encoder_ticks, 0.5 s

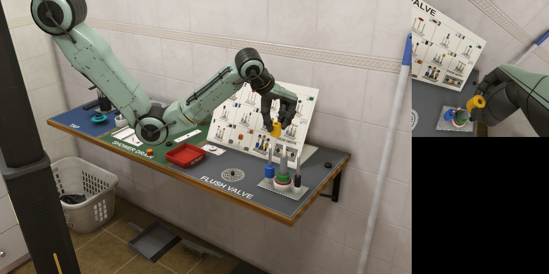R joints 38 26 103 21 -98 -28, 598 -289 235, -1 0 -100, 100 -3 -1, 25, tips 20 32 149, 31 78 150, 8 76 150, -14 52 68. Torso joints 776. Base. Camera -185 -1135 802, 46 75 -47, 84 -55 -6
2476,2342,3221,2285,938,1735,25,20,32,149,31,78,150,8,76,150,-14,52,68,776,0,0,2048

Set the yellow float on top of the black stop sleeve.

2524,2421,3033,2303,1030,1660,11,21,44,146,30,74,149,8,69,148,-14,51,67,776,0,0,2048
